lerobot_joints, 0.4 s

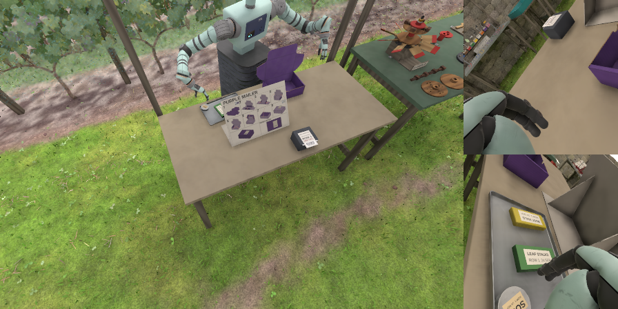R joints -40 42 51 108 125 -96 -34, 170 -546 872, 0 0 -100, 84 54 0, 74, tips 13 -5 105, 17 81 107, 4 83 105. L joints 31 49 -1 115 94 -108 38, 484 278 974, 0 0 -100, -87 50 0, 40, tips 13 -13 104, 18 -65 105, 3 -65 105. Torso joints 247. Base. Camera 1211 -1077 1964, -43 31 -85, 63 78 -3
{"right_j1.pos": -39.6, "right_j2.pos": 41.6, "right_j3.pos": 51.4, "right_j4.pos": 108.0, "right_j5.pos": 124.9, "right_j6.pos": -96.4, "right_j7.pos": -34.3, "right_grip.pos": 92, "right_thumb_x.pos": 12.9, "right_thumb_y.pos": -4.7, "right_thumb_z.pos": 104.7, "right_index_x.pos": 17.5, "right_index_y.pos": 80.6, "right_index_z.pos": 106.7, "right_middle_x.pos": 3.8, "right_middle_y.pos": 83.2, "right_middle_z.pos": 105.3, "left_j1.pos": 30.5, "left_j2.pos": 49.2, "left_j3.pos": -1.2, "left_j4.pos": 115.5, "left_j5.pos": 94.1, "left_j6.pos": -107.7, "left_j7.pos": 38.1, "left_grip.pos": 49, "left_thumb_x.pos": 12.5, "left_thumb_y.pos": -13.1, "left_thumb_z.pos": 104.3, "left_index_x.pos": 18.1, "left_index_y.pos": -65.4, "left_index_z.pos": 104.9, "left_middle_x.pos": 3.4, "left_middle_y.pos": -65.5, "left_middle_z.pos": 105.0, "t1.pos": 246.9, "forward.pos": 0.0, "left.pos": 0.0, "turn_left.pos": 0.0}

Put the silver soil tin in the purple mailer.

{"right_j1.pos": -38.6, "right_j2.pos": 41.6, "right_j3.pos": 51.6, "right_j4.pos": 106.2, "right_j5.pos": 125.8, "right_j6.pos": -98.3, "right_j7.pos": -35.4, "right_grip.pos": 92, "right_thumb_x.pos": 13.1, "right_thumb_y.pos": -5.5, "right_thumb_z.pos": 105.0, "right_index_x.pos": 17.9, "right_index_y.pos": 83.8, "right_index_z.pos": 105.4, "right_middle_x.pos": 3.8, "right_middle_y.pos": 83.3, "right_middle_z.pos": 105.3, "left_j1.pos": 30.5, "left_j2.pos": 49.1, "left_j3.pos": -1.3, "left_j4.pos": 115.4, "left_j5.pos": 94.0, "left_j6.pos": -107.6, "left_j7.pos": 38.0, "left_grip.pos": 50, "left_thumb_x.pos": 12.6, "left_thumb_y.pos": -12.8, "left_thumb_z.pos": 104.3, "left_index_x.pos": 18.1, "left_index_y.pos": -65.4, "left_index_z.pos": 104.9, "left_middle_x.pos": 3.5, "left_middle_y.pos": -65.9, "left_middle_z.pos": 104.8, "t1.pos": 247.3, "forward.pos": 0.1, "left.pos": -0.2, "turn_left.pos": 0.0}
